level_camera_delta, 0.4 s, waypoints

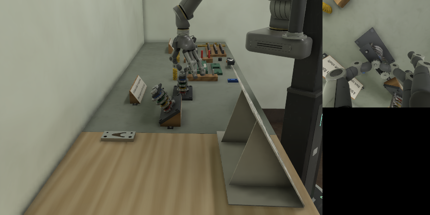R 98 426 1508, 0 100 0, 73 0 -69, 18, tips 0 -23 159, 30 94 176, 0 18 161, -30 99 175. Base. Camera 552, -1 38 92, 100 3 0

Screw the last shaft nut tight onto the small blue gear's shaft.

R500498500500428500509t500496500i500504498m500506500r500503498 B500500500
